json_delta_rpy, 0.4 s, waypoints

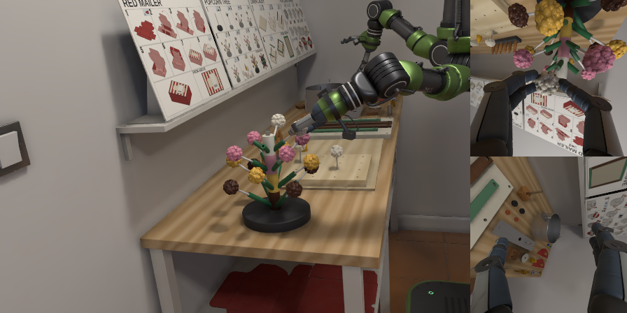R 457 -506 309, 68 -52 -52, 41 -31 86, 126, tips 0 -75 146, 12 74 147, -12 74 147. L 457 481 246, 76 -41 -50, 45 89 -5, 30, tips 0 23 144, 12 -24 146, -12 -24 146. Base. Camera 192 1496 507, 38 -88 -29, -92 -36 -12

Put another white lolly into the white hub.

{"right": {"position": {"x": 1.0, "y": 0.2, "z": -0.2}, "rotation": {"roll": -0.1, "pitch": 0.1, "yaw": 0.0}, "index": {"index_x": 0.0, "index_y": -0.1, "index_z": 0.0}, "middle": {"middle_x": 0.0, "middle_y": -0.1, "middle_z": 0.0}}, "left": {"position": {"x": 1.1, "y": 0.0, "z": 0.2}, "rotation": {"roll": 0.0, "pitch": 0.1, "yaw": 0.0}, "thumb": {"thumb_x": 0.0, "thumb_y": 0.9, "thumb_z": -0.1}, "index": {"index_x": 0.0, "index_y": -1.2, "index_z": 0.0}, "middle": {"middle_x": 0.0, "middle_y": -1.1, "middle_z": 0.0}}}
